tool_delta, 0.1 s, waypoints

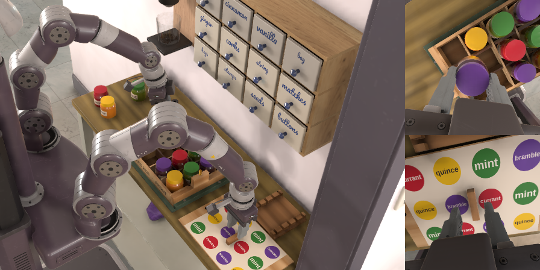R 154 1298 960, 0 100 1, 59 1 -81, 36. L -64 1187 1323, 24 97 -1, -7 1 -100, 47. Base. Camera 1357, 3 70 72, 100 -4 0

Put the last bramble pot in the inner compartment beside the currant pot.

R500500500 L500540542497500509490 B500500500
